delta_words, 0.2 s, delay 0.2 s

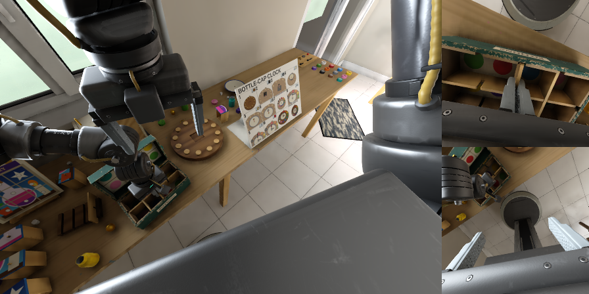R -96 214 176, 0 100 0, 94 0 34, 110. L -244 604 217, 0 100 0, -66 0 -75, 4. Base. Head -20 54. Camera 659, 0 81 58, 100 0 0

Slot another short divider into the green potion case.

R right 0 L down 15 tipaway 0 close 4 B500500500 E501500
